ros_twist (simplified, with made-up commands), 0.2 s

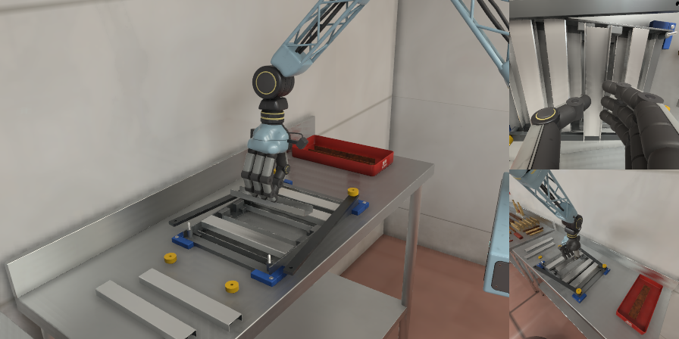R 702 -21 105, 0 15 -99, 19 97 15, 16, tips 0 -18 175, 30 22 178, 0 22 178, -30 22 178. Camera 169 1003 665, 45 -80 -40, -88 -47 -5

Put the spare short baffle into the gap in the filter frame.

twist: {linear: {x: -0.007, y: 0.057, z: -0.027}, angular: {x: 0.00, y: 0.00, z: 0.00}}
gripper: {position: 0.002}
thumb: {thumb_x: 0.000, thumb_y: 0.000, thumb_z: 0.000}
index: {index_x: 0.000, index_y: 0.000, index_z: 0.000}
middle: {middle_x: 0.000, middle_y: 0.000, middle_z: 0.000}
ring: {ring_x: 0.000, ring_y: 0.000, ring_z: 0.000}
